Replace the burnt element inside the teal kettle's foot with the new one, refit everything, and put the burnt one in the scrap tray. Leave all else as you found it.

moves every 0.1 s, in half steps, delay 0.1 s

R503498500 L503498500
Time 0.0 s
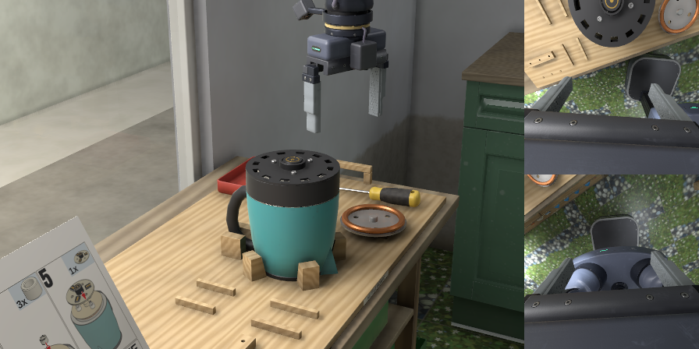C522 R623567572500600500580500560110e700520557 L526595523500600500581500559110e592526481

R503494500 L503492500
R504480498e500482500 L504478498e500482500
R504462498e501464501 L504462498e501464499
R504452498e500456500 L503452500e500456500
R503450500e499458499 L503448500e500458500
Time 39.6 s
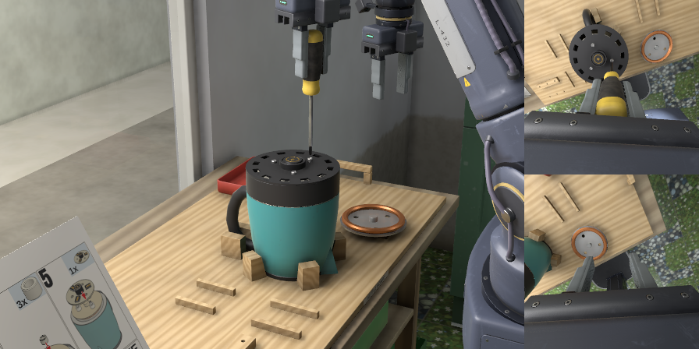C522 R555607598500600500581500559050e607509555 L515583548498600502588501548029e541517473

L501500499500618500500
L501500499500616500500e467516494
L500500497500618500500
L500500497500616500500
L501500499500618500500
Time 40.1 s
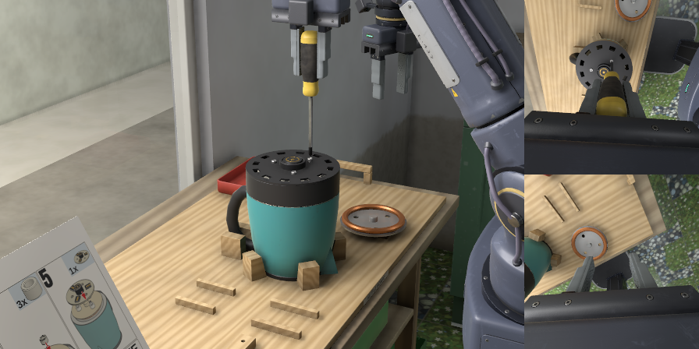C522 R555607598500600500581500559050e607509555 L515583548501600502583501444029e533521471

L501500499500616500500
L501500499500608500500
L501510499500566500500
L501518499500518500500
L503512497501456501500
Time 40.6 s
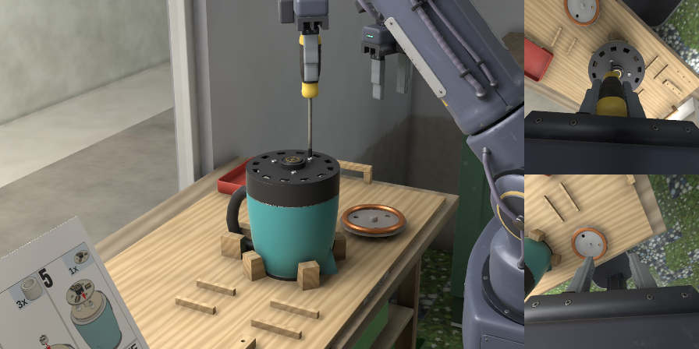C522 R555607598500600500581500559050e607509555 L515585549502600500503500400029e528525471

L501508496501408501500
L500508497500386500500
L500508497497382500500
L503508497497378500500
L501508496499378501500
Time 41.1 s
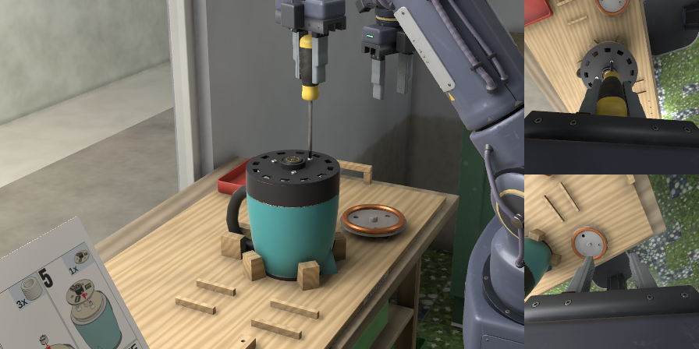C522 R555607598500600500581500559050e607509555 L515585548501600502570501429029e532522471

L501508496500382500500
L501508496499382499500
L503508497499382499500
L504508496497378500500
L504508496499378499500
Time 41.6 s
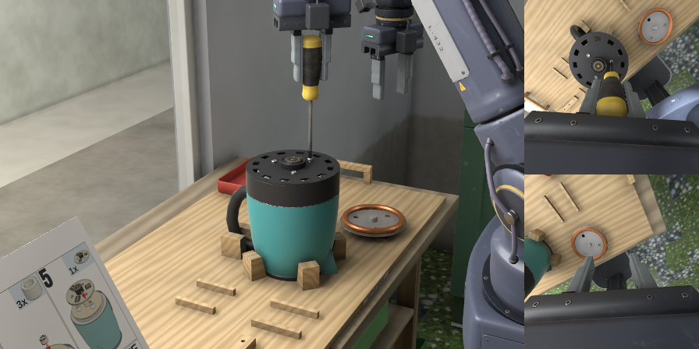C522 R555607598500600500581500559050e607509555 L515585549499600502595500530029e539518473

L504508496499378499500
L503508497499382499500
L504508498499380499500
L504508498500380497500
L503508497500378497500
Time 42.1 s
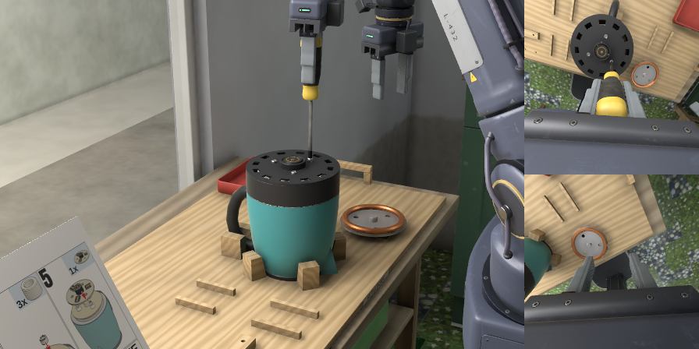C522 R555607598500600500581500559050e607509555 L515585549497600500518500598029e546516477

L504508498500380497500
L504508498500378497500
L504508498501380499500
L504508498501380499500
L503508500499378499500
